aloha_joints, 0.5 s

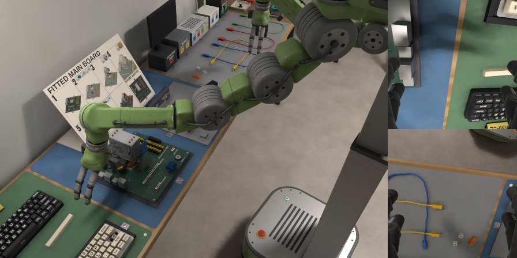R joints 6 -20 82 54 113 155 -2, 479 -236 184, 0 0 -100, -34 94 0, 126, tips 18 -74 147, 18 74 147, -18 74 147, -18 -74 147. L joints 44 43 5 48 143 102 31, 510 647 81, 7 20 -98, -30 94 17, 126, tips 18 74 146, 18 -72 147, -18 -72 147, -18 73 147. Torso joints 763. Base. Camera -147 958 930, 46 -56 -69, -78 -63 -2
[0.771, 0.747, 0.088, 0.841, 2.494, 1.782, 0.538, 1.00, 0.018, 0.074, 0.146, 0.018, -0.072, 0.147, -0.018, -0.072, 0.147, -0.018, 0.073, 0.147, 0.098, -0.349, 1.428, 0.939, 1.981, 2.711, -0.038, 1.00, 0.018, -0.074, 0.147, 0.018, 0.074, 0.147, -0.018, 0.074, 0.147, -0.018, -0.074, 0.147, 0.763, 0.000, 0.000, 0.000]

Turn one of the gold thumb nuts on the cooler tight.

[0.765, 0.775, 0.075, 0.761, 2.542, 1.679, 0.586, 1.00, 0.018, 0.074, 0.147, 0.018, -0.074, 0.147, -0.018, -0.074, 0.146, -0.018, 0.074, 0.147, 0.098, -0.348, 1.428, 0.938, 1.980, 2.711, -0.038, 1.00, 0.018, -0.074, 0.147, 0.018, 0.074, 0.147, -0.018, 0.074, 0.147, -0.018, -0.074, 0.147, 0.763, 0.000, 0.000, 0.000]
